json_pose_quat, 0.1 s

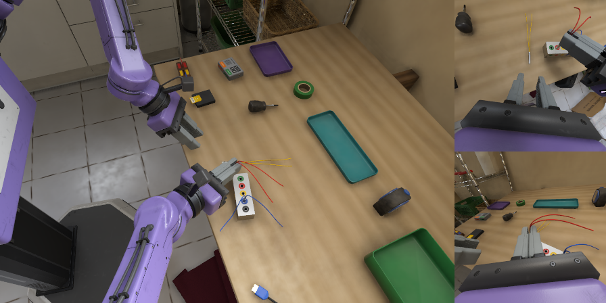R 553 -61 103, 80 55 -24, 57 -82 0, 5. L 476 37 94, 54 -26 -80, -34 -94 7, 28. Camera 458 -369 676, 13 52 -85, 98 -20 3
{"right": {"position": [0.553, -0.061, 0.103], "rotation": [0.184, -0.752, -0.233, -0.588], "gripper": 0.005}, "left": {"position": [0.476, 0.037, 0.094], "rotation": [0.088, 0.937, -0.152, 0.301], "gripper": 0.028}}

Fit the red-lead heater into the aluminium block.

{"right": {"position": [0.564, -0.081, 0.095], "gripper": 0.000}}
